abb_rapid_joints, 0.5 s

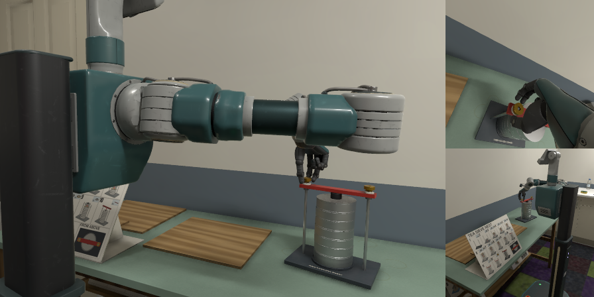R joints 83 72 -79 117 59 -76 62, 528 -284 247, -1 1 -100, 97 -25 -1, 34, tips 15 22 124, 24 71 125, 6 71 125, -10 40 66, -21 39 59. Torso joints 725. Base. Camera -368 -553 416, 84 53 -10, 53 -85 2
MoveAbsJ [83.5,72.0,-79.4,116.9,58.6,-76.1,61.7], vmax, fine, tool0;
g_MoveTo 33.9;
Set_thumb [14.5,22.0,124.5];
Set_index [23.7,70.6,125.0];
Set_middle [5.9,71.1,125.1];
Set_ring [-9.7,40.1,65.8];
Set_little [-21.4,39.1,59.4];
Set_torso [725.4];
Set_base [0.0,0.0,0.0];

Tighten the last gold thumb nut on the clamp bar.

MoveAbsJ [79.8,76.3,-75.4,104.4,95.8,-57.9,-11.8], vmax, fine, tool0;
g_MoveTo 23.8;
Set_thumb [14.5,28.0,124.5];
Set_index [23.7,66.6,125.0];
Set_middle [5.9,66.1,125.1];
Set_ring [-9.8,40.1,65.5];
Set_little [-21.1,39.2,58.9];
Set_base [0.1,0.0,0.0];
